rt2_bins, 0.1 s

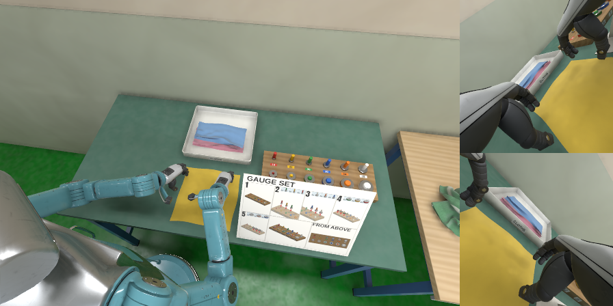R 492 -247 903, 10 -8 -99, 99 2 10, 58, tips 15 10 124, 21 83 126, 4 83 125. L 459 -58 903, 10 -5 -99, -98 14 -10, 58, tips 15 -10 124, 21 -83 125, 4 -83 126. Base. Camera 130 -413 1834, 48 19 -86, 34 -94 -2

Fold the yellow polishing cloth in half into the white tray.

0 123 126 125 130 132 130 102 128 128 128 128 128 128 128 128 128 123 126 126 130 131 130 101 128 128 128 128 128 128 128 128 128 128 128 128
